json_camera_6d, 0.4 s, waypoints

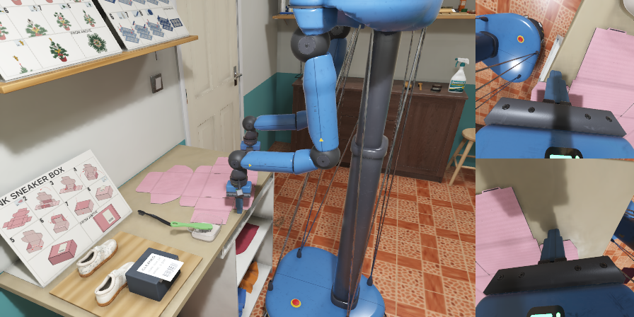R 66 32 1673, 3 88 47, 99 4 -15, 0. L 8 206 1338, 3 90 44, -99 -4 15, 0. Base. Camera 807, -3 -89 -46
{"right": {"position": [0.066, 0.032, 1.673], "rotation": [0.150, -0.467, 0.871, 0.988, 0.044, -0.146], "gripper": 0.000}, "left": {"position": [0.008, 0.206, 1.338], "rotation": [-0.153, 0.442, -0.884, -0.988, -0.041, 0.151], "gripper": 0.000}, "base": [0.000, 0.000, 0.000]}

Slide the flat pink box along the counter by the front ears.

{"right": {"position": [0.088, 0.029, 1.681], "rotation": [0.215, -0.448, 0.868, 0.976, 0.068, -0.206], "gripper": 0.000}, "left": {"position": [0.005, 0.198, 1.355], "rotation": [-0.224, 0.456, -0.861, -0.974, -0.074, 0.214], "gripper": 0.000}, "base": [0.000, 0.000, 0.001]}
